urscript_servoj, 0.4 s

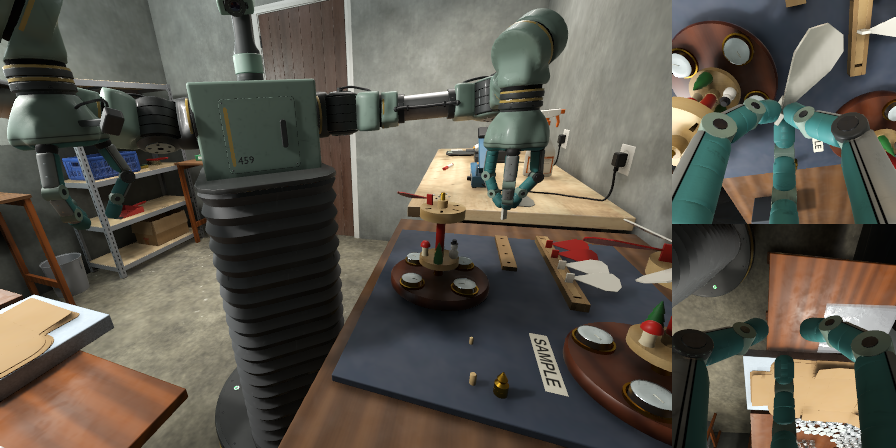R joints 118 60 -96 130 -107 117 -84, 350 -268 243, 0 0 -100, 41 -91 0, 31, tips 0 -23 146, 20 12 147, -20 12 146. L joints 91 64 -77 107 -134 131 65, 448 370 188, 0 1 -100, 36 93 1, 2, tips 0 8 146, 9 -5 147, -7 -4 146. Torso joints 343. Base. Camera 832 -74 352, -89 29 -35, 33 94 -6
servoj([2.0596, 1.0462, -1.6689, 2.2643, -1.8673, 2.0475, -1.4574]) # right
rq_move(200) # right
set_thumb([0.000, -0.023, 0.146]) # right
set_index([0.020, 0.012, 0.147]) # right
set_middle([-0.020, 0.012, 0.146]) # right
servoj([1.5947, 1.1138, -1.3414, 1.8660, -2.3304, 2.2812, 1.1388]) # left
rq_move(252) # left
set_thumb([0.000, 0.008, 0.146]) # left
set_index([0.009, -0.005, 0.147]) # left
set_middle([-0.007, -0.004, 0.146]) # left
set_torso([0.343])
set_base([0.000, 0.000, 0.0000])

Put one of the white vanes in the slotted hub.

servoj([2.0576, 1.0465, -1.6693, 2.2654, -1.8686, 2.0456, -1.4560]) # right
set_index([0.020, 0.012, 0.146]) # right
set_middle([-0.021, 0.013, 0.147]) # right
servoj([1.5798, 1.0851, -1.1603, 2.1365, -2.3332, 2.5100, 1.9615]) # left
rq_move(255) # left
set_thumb([0.000, 0.001, 0.143]) # left
set_index([-0.003, 0.003, 0.140]) # left
set_middle([0.001, -0.003, 0.141]) # left
set_base([0.000, 0.000, 0.0002])
